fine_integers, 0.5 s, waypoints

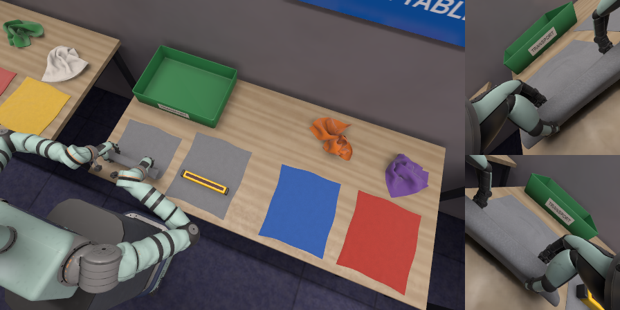R 408 -84 48, -3 14 -99, 100 0 -3, 32, tips 13 6 104, 17 50 106, 4 51 106. L 408 76 49, -3 -14 -99, -100 0 3, 32, tips 12 -9 104, 18 -53 106, 4 -54 106. Base. Camera 242 -551 1122, 32 13 -94, 37 -93 0
40790,-8412,4765,-21429,-21280,-1118,3155,1308,623,10440,1697,4972,10591,381,5104,10605,40754,7632,4869,21357,-21345,1135,3153,1213,-932,10447,1809,-5279,10614,372,-5411,10570,0,0,0

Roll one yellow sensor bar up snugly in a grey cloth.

40344,-8377,3965,-21302,-21320,-1072,1691,1374,2918,10146,1660,3573,10049,380,4454,10286,40123,7593,4069,21360,-21341,1132,1683,1352,-3142,10056,1707,-3889,10149,317,-4706,10297,56,2,0
